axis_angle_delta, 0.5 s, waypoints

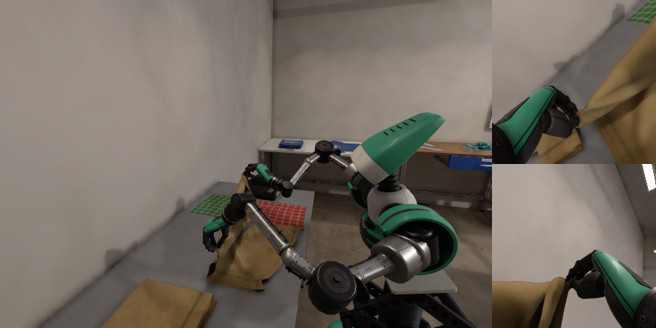R 649 -241 286, 88 -35 -31, 27 -16 95, 0, tips 13 49 121, 24 52 124, 4 57 125, -12 50 122, -27 52 109. L 667 180 160, 1 0 -100, -99 15 -1, 0, tips 15 -44 122, 19 -59 125, 3 -57 125, -13 -52 122, -28 -54 109. Base. Camera 411 884 681, 20 -94 -29, -98 -20 -1

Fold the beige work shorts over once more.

right position: 0.4 -0.3 0.1; rotation: -0.37 -0.70 0.61 18.1; thumb: 0.6 2.3 -1.3; index: -0.4 -1.4 -0.7; middle: 0.1 -0.9 -0.4; ring: 0.0 0.0 0.0; little: 0.0 0.0 0.0
left position: 0.0 0.0 0.0; rotation: 0.46 -0.54 0.71 0.2; thumb: 0.3 -2.4 -1.3; index: 0.1 1.8 -0.7; middle: 0.1 0.9 -0.4; ring: 0.0 0.0 0.0; little: 0.0 0.0 0.0
base: 0.0 0.0 0.0
